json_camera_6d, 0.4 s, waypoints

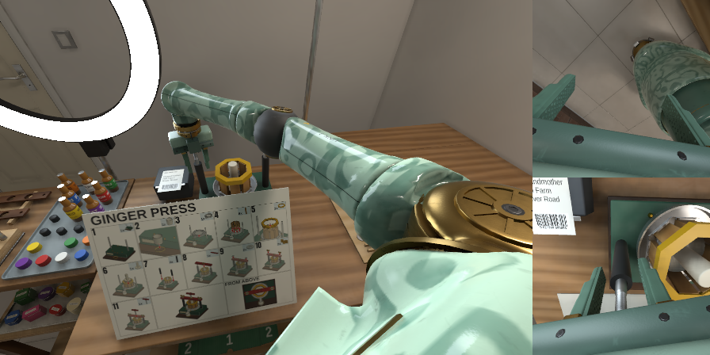R -210 -35 677, 0 76 66, 91 -27 31, 42. L -310 647 238, 1 75 66, 70 -47 53, 110. Base. Head -45 41. Camera 1423, 0 -75 -66
{"right": {"position": [-0.210, -0.035, 0.677], "rotation": [-0.410, -0.597, 0.689, 0.912, -0.270, 0.309], "gripper": 0.042}, "left": {"position": [-0.310, 0.647, 0.238], "rotation": [-0.709, -0.462, 0.532, 0.705, -0.473, 0.529], "gripper": 0.110}, "base": [0.000, 0.000, 0.000], "head": [-0.787, 0.724]}

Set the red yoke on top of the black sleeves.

{"right": {"position": [-0.207, -0.051, 0.653], "rotation": [-0.410, -0.598, 0.689, 0.912, -0.270, 0.309], "gripper": 0.042}, "left": {"position": [-0.310, 0.647, 0.238], "rotation": [-0.709, -0.463, 0.532, 0.705, -0.473, 0.528], "gripper": 0.110}, "base": [0.000, 0.000, 0.000], "head": [-0.788, 0.724]}
